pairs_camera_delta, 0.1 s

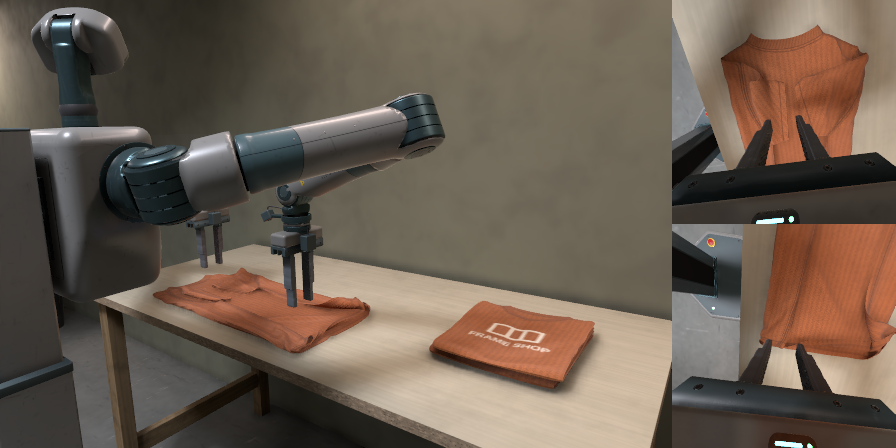R -85 176 1145, 3 98 19, 63 -17 76, 45. L -385 117 1497, 3 98 19, 63 -17 75, 44. Base. Camera 503, -3 -98 -19

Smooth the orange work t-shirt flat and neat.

R: position x=-1 y=+5 z=+0 | L: position x=-3 y=+4 z=+4 grip=-3 | base forward=+0 left=+0 turn_left=+0.0
